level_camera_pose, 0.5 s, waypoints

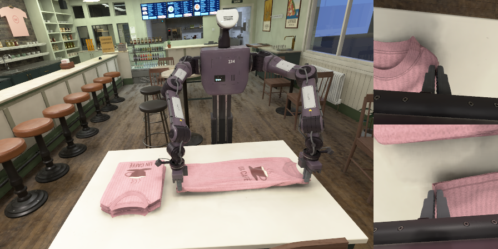R -81 697 798, 0 100 0, -1 0 100, 4. L 524 695 809, 0 100 0, 1 0 -100, 3. Base. Camera 752, -3 42 91, 100 7 0
R480674450500600500499500600004 L631674452500600500501500400003 B500500500

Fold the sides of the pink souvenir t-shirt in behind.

R480682448500600500499500600001 L631682450500600500501500400001
